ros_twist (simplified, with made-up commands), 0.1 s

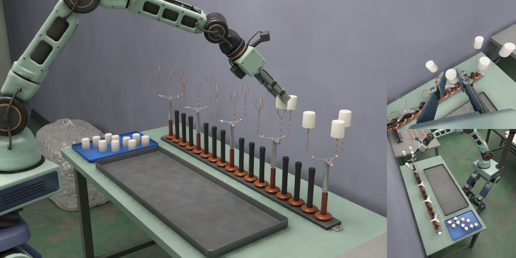R 634 -445 354, 60 -36 -71, -52 -86 0, 32. Base. Camera -505 -1156 696, 70 64 -32, 67 -74 -2

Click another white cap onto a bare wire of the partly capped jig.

twist: {linear: {x: -0.026, y: 0.009, z: -0.089}, angular: {x: 0.00, y: 0.00, z: 0.00}}
gripper: {position: 0.000}
cmd_vel: {linear: {x: 0.000, y: 0.000}, angular: {z: 0.00}}
